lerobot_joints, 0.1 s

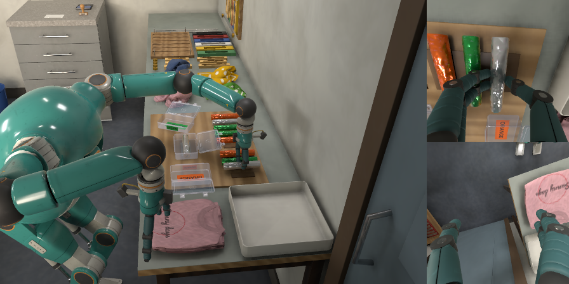R joints 152 98 -103 101 -69 99 122, 475 -380 220, 0 0 -100, 0 100 0, 126, tips 0 -75 146, 12 74 147, -12 74 147. L joints 116 50 -77 64 -86 88 -36, 657 171 48, 1 -1 -100, 26 -96 2, 22, tips 0 20 145, 12 -19 146, -12 -20 146. Torso joints 325. Base. Camera 695 -1035 933, -10 83 -55, 99 14 2
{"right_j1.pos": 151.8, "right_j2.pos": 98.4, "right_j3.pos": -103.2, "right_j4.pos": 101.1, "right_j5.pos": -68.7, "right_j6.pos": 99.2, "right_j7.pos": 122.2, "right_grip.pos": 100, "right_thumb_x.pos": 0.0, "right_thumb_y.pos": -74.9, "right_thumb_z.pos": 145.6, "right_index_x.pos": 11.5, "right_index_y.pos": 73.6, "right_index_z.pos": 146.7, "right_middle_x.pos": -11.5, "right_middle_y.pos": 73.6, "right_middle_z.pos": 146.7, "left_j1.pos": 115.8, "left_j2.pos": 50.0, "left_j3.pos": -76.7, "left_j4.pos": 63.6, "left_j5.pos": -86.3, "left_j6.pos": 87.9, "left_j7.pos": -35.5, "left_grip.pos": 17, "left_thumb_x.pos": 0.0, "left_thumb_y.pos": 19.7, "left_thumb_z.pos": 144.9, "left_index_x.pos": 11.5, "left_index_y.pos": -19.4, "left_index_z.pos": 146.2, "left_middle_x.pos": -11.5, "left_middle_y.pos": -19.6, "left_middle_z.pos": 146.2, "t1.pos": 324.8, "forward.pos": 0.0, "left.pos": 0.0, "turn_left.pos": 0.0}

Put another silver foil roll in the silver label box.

{"right_j1.pos": 151.8, "right_j2.pos": 98.4, "right_j3.pos": -103.2, "right_j4.pos": 101.1, "right_j5.pos": -68.7, "right_j6.pos": 99.2, "right_j7.pos": 122.3, "right_grip.pos": 100, "right_thumb_x.pos": 0.0, "right_thumb_y.pos": -74.9, "right_thumb_z.pos": 145.6, "right_index_x.pos": 11.5, "right_index_y.pos": 73.6, "right_index_z.pos": 146.8, "right_middle_x.pos": -11.5, "right_middle_y.pos": 73.6, "right_middle_z.pos": 146.8, "left_j1.pos": 119.1, "left_j2.pos": 51.8, "left_j3.pos": -75.6, "left_j4.pos": 64.7, "left_j5.pos": -84.9, "left_j6.pos": 91.9, "left_j7.pos": -33.6, "left_grip.pos": 5, "left_thumb_x.pos": 0.0, "left_thumb_y.pos": 12.6, "left_thumb_z.pos": 142.5, "left_index_x.pos": 11.5, "left_index_y.pos": -14.0, "left_index_z.pos": 144.8, "left_middle_x.pos": -11.5, "left_middle_y.pos": -13.4, "left_middle_z.pos": 144.1, "t1.pos": 324.9, "forward.pos": 0.0, "left.pos": 0.0, "turn_left.pos": 0.0}
